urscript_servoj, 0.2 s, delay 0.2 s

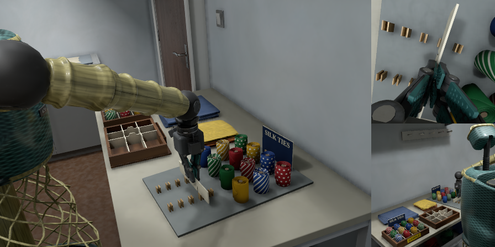R joints 115 44 49 109 101 64 -57, 712 -229 71, 0 -1 -100, 92 39 0, 2. Torso joints 637. Base. Camera 721 -1089 630, -1 91 -41, 100 -3 -9
servoj([2.0139, 0.7671, 0.8534, 1.8959, 1.7607, 1.1097, -0.9998])
rq_move(250)
set_torso([0.637])
set_base([0.000, 0.000, 0.0000])

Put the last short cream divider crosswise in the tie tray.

servoj([2.1005, 0.7578, 0.9247, 1.9668, 1.8348, 1.2037, -1.1173])
rq_move(255)
set_base([0.000, 0.000, -0.0003])
